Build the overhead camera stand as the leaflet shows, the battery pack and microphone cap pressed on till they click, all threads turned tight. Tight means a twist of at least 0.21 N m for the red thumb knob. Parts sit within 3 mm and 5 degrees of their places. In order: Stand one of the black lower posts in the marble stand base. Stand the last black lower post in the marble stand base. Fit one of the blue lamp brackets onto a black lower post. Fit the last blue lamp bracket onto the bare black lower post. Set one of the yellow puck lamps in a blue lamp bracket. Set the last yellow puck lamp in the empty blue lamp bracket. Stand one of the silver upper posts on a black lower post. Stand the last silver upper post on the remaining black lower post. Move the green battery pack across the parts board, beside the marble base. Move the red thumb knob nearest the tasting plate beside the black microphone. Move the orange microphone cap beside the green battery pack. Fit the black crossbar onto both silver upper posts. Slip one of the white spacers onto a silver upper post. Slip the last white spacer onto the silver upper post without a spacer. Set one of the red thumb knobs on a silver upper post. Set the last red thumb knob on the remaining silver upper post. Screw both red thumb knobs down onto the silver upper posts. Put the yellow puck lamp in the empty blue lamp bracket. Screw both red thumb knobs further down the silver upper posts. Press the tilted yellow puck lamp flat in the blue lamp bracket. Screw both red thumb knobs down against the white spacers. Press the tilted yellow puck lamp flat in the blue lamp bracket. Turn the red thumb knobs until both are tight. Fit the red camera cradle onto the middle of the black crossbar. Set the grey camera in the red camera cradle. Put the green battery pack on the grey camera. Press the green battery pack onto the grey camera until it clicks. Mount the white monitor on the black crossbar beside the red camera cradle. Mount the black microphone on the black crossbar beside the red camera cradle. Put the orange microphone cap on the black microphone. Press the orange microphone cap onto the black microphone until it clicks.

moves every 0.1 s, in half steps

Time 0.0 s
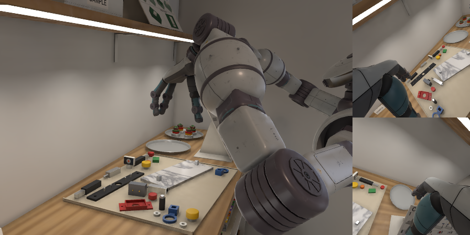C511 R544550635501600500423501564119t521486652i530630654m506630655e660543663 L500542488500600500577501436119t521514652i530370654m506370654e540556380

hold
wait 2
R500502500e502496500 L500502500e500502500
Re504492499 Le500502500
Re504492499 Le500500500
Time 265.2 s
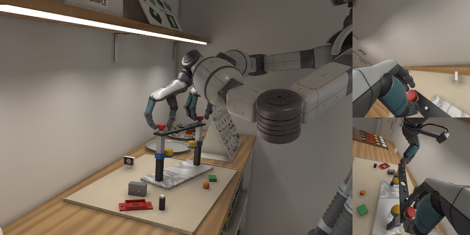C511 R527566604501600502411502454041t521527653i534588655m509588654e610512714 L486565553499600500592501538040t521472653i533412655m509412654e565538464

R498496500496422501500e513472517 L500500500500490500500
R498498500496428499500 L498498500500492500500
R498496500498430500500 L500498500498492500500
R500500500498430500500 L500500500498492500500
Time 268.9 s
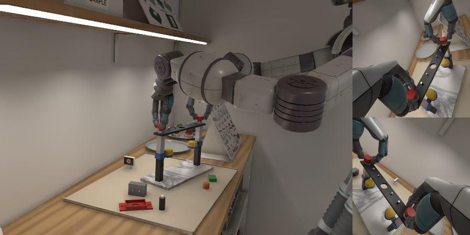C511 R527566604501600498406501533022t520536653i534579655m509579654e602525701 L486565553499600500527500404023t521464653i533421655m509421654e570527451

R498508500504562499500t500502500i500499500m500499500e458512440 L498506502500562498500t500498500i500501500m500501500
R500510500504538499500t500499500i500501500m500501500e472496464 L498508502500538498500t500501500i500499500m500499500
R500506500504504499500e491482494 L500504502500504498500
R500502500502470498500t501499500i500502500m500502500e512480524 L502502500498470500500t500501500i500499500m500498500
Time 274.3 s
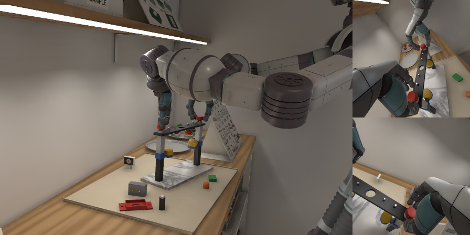C511 R527567604501600500422501562039t521528653i534588655m509588654e595525693 L488562552499600500494500400042t521473653i533411655m509411654e566526456

L530466489
L524476492
L513490496
hold
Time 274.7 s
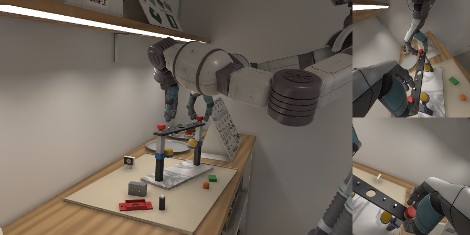C511 R527567604501600500422501562039t521528653i534588655m509588654e595525693 L493556551499600500494500400042t521473653i533411655m509411654e568524452

hold
hold
L500500500i500499500
Lt500505501i499492502m499506497
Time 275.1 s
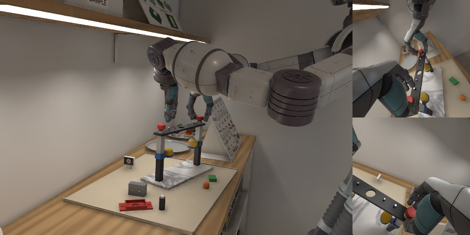C511 R527567604501600500422501562039t521528653i534588655m509588654e595525693 L493556551499600500494500400042t521473653i533411655m509411654e568524452

Lt500518502i496479502m498521483
Lt500531501i494468500m498533459
Lt500533498i493471497m500524454
Lt500523496i492481496m501511461
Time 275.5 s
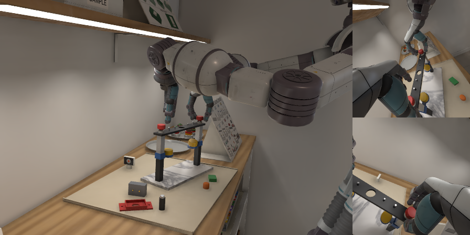C511 R527567604501600500422501562039t521528653i534588655m509588654e595525692 L493556551499600500494500400072t521503655i527379655m507443614e568524452

Lm501503483
Lm501502492
Lm500500496
Lt500493502i499502501
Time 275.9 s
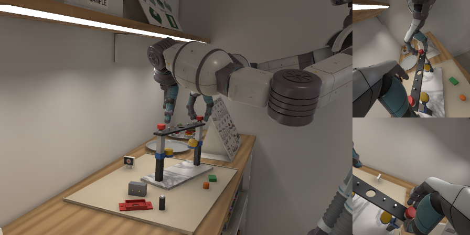C511 R527567604501600500422501562039t521528653i534588655m509588654e595525692 L493556551499600500494500400085t521514652i522370653m509446595e568524452

L504502499501496496500t501490502i500505502
L510506500503490494500t500491501i500504501
L517510497506482491500t500495500i500503501
L523512496506476487500t500497500i500503500
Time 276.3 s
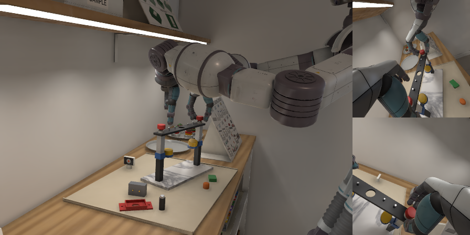C511 R527567604501600500422501562039t521528653i534588655m509588654e595525693 L495558550503600502501502400072t521503653i522378655m508445593e570524450

L529512495509472485500t500496500i500503500
L531514496509470483500t500495500i500504500
L531516496509468483500t500496500i500504500
L531516496509468483500t500496500i500503500e538488460
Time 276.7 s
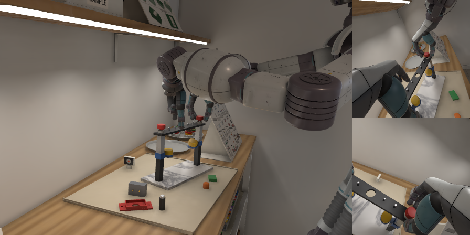C511 R527567604501600500422501562039t521528653i534588655m509588654e595525693 L502560550514599510523506403064t521498653i522382655m508445593e577524443

L531518496511468482500t500496500i500503500e540484458
L531516496511468482500t500496500i500503500
L531518497511468484500t500496500i500503500
L531516499513468486500t500496500i500503500
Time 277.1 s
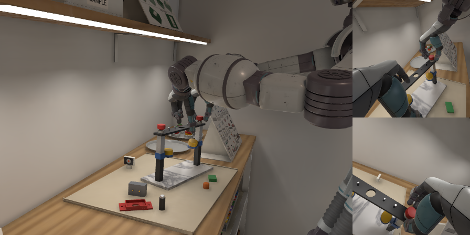C511 R527567604501600500422501562039t521528653i534588655m509588654e595525693 L509564550522595521546509412058t521494653i522386655m508445593e585521435

L528516501513466486500t500496500i500503500
L528516503515466486500t500496500i500503500
L525518507515468486500t500496500i500503500
L525520507515468486500t500496500i500503500
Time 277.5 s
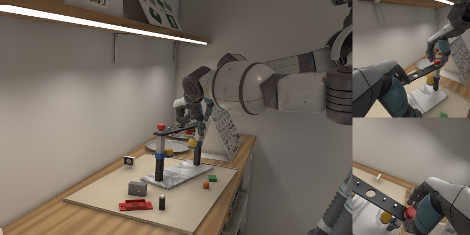C511 R527567604501600500422501562039t521528653i534588655m509588654e595525693 L515567551525590536567511427051t521489653i522390655m508445593e593517428

L523518508516468489500t500497500i500503500
L523518510518468489500t500496500i500503500
L522520512518468491500i500503500
L522520514516466491500t500497500i500503500
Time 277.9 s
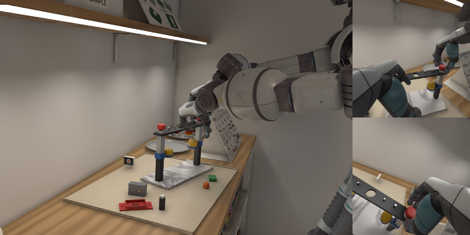C511 R527567604501600500422501562039t521528653i534588655m509588654e595525693 L519571554521582553583513446045t522485653i522394655m508445593e599514423

L520518516516468491500t500497500i500503500
L517516517518470493500t500497500i500503500
L515516517517472495500t500497500i500504500
L514516515515472495500t500497500e519526495
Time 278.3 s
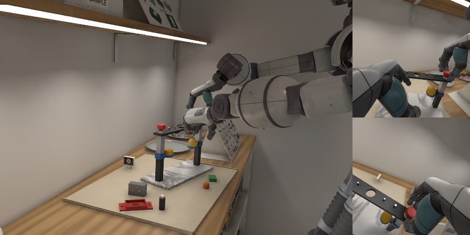C511 R527567604501600500422501562039t521528653i534588655m509588654e595525693 L523574558513574566594513467040t522482653i522398655m508445593e603513421

L512514514515474495500t500497500i500504500
L512514514515474497500t500497500i500504500
L511514516515474497500t500497500i500504500e520552504
L511514520515472497500t500497500i500505500e521560508
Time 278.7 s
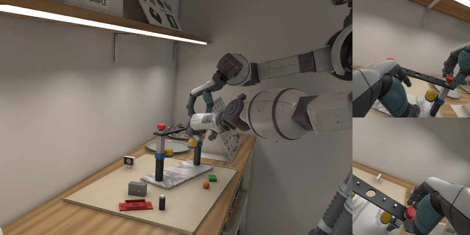C511 R527567604501600500422501562039t521528653i534588655m509588654e595525693 L525577562503566575598512486034t521478653i522402655m508446593e607523421

L509514526517470497500t500497500i500505500e530586516
L509516526519468497500t500497500i500506500e546614525
L513524527521466498500t500496500i500506500e557634535
L513520529521464498500t500496500i500507500e564644548
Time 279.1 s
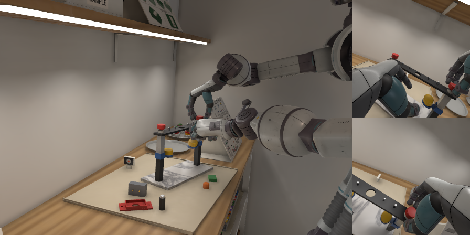C511 R527567604501600500422501562039t521528653i534588655m509588654e595525693 L527580568487556582599510509027t521475653i522409655m508446593e615544426

L511518530521466498500t500496500i500507500
L508518534520466500500t500496500i501507500
L510522536520466502500t500496500i501507500
L510520534518468501500t500496500i501507500
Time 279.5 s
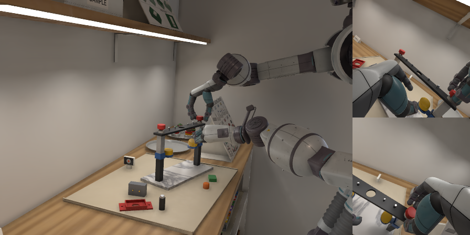C511 R527567604501600500422501562039t521528653i534588655m509588654e595525693 L528583574467543584594506534018t522470653i523417655m508446593e631574441

L508516532516470499500t500495500i501507500e570606598
L507514528513476498500t500495500i501507500
L504512521510484500500t500495500i501506500
L498508522506492501500t499495500i500506500
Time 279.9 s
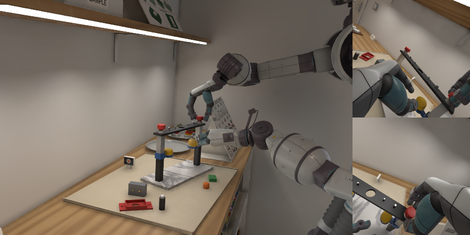C511 R527567604501600500422501562039t521528653i534588655m509588654e595525693 L529585580453535581587501550008t522464653i524426655m508446593e643591458

L489502526502496500500t500495500
L480500533t500495500
L477502537t500494500
L476500540t500499499e469518537
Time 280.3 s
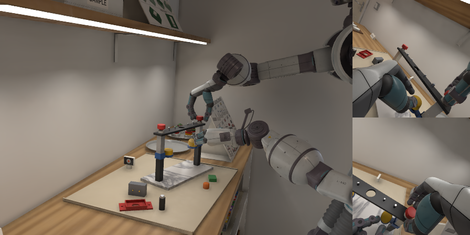C511 R527567604501600500422501562039t521528653i534588655m509588654e595525692 L525586586452534580586501551000t522458654i524430655m508446593e641596467

L476500540t500495498i501505498m500500498e467516537
L477498538t500497500i500500499m500500499e471514537
L480500533i500498500e476512534
L487500524m500500501e484508523
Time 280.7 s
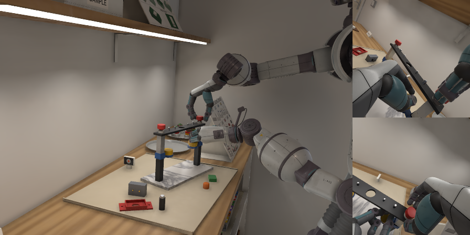C511 R527567604501600500422501562039t521528653i534588655m509588654e595525692 L520585594452534580586501551000t522454653i525431654m508446592e634599475

L494502509
hold
hold
hold
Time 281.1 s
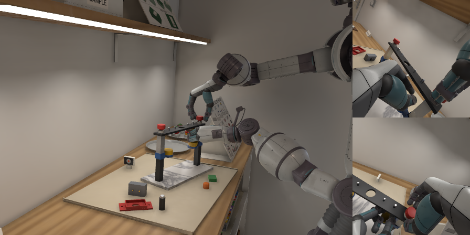C511 R527567604501600500422501562039t521528653i534588655m509588654e595525693 L520586595452535580586501551000t522454653i524429655m508446593e633599476

hold
L500506500
L500512500
L500514498
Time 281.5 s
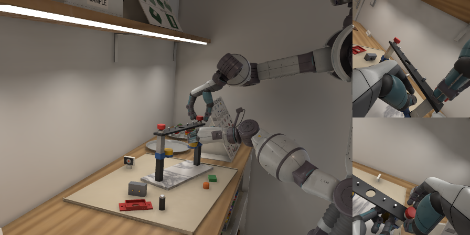C511 R527567604501600500422501562039t521528653i534588655m509588654e595525693 L520587595452535580586501551000t522454653i524429655m508446593e634600476

L498512498
L498510498
hold
L500492500
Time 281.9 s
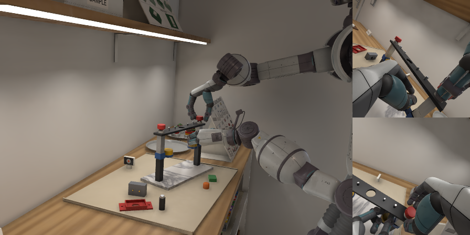C511 R527567604501600500422501562039t521528653i534588655m509588654e595525693 L520589595452535580586501551000t522454653i524429655m508446593e635600476

L503480496
L511480482e502490476
L523490463e518482457
L530498446e534478445
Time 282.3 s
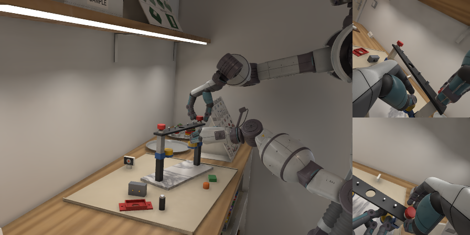C511 R527567604501600500422501562039t521528653i534588655m509588654e595525693 L523586590452535580586501551000t522454653i524429655m508446593e636598471

L535498443e541474442
L531500451e538476450
L523498463e529480463
L511500482e518490481
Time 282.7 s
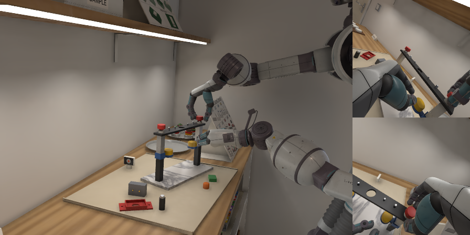C511 R527567604501600500422501562039t521528653i534588655m509588654e595525693 L529585580452535580586501551000t522454653i524429655m508446593e644593461

L503502494e505496493
hold
hold
hold
Lt499507501i500491502m500500505
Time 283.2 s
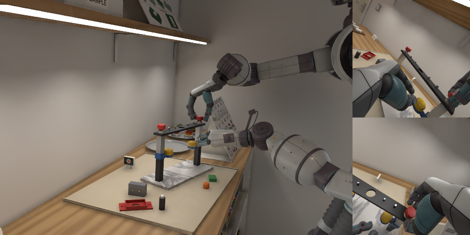C511 R527567604501600500422501562039t521528653i534588655m509588654e595525693 L529585580452535580586501551000t522454653i524429655m508446593e644592460

Lt499524504i501472504m499494527
Lt499544502i502454501m499473550
Lt501550497i507455497m500434552
Lt501536495i507469495m502433531
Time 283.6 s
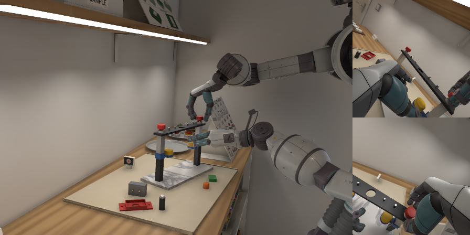C511 R527567604501600500422501562039t521528653i534588655m509588654e595525692 L529586580452535580586501551092t521502655i529379656m507401652e644592460

Li507486496m502459508
Lt500507498m501482500
hold
hold
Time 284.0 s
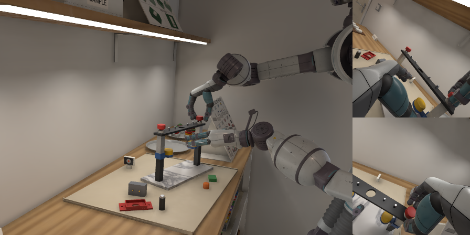C511 R527567604501600500422501562039t521528653i534588655m509588654e595525692 L529586580452535580586501551119t521514652i534375655m509370655e644592460

hold
L500496490498500500500t500494501i500498499m500501499
L500492478494502497500t500491501i500502499m500505499
L501484462489502494500t500489501i500504499m500508500
L501480447483504491500t500489501i500507499m500510501e462436428
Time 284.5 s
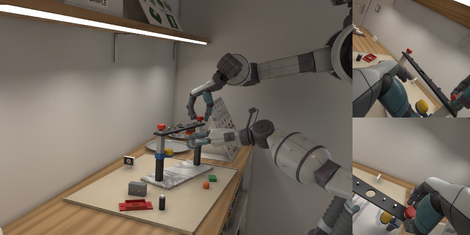C511 R527567604501600500422501562039t521528653i534588655m509588654e595525693 L529584576453539579586501550107t522505653i533379655m509375654e642588454

L502476433479504490500t500489500i500508499m500511500e452412408
L501470425478506488500t500489500i500510500m500511500
L502468419474506487500t500489500i500510500m500511500
L502464419474506487500t500490500i500511500m500510500e452358404
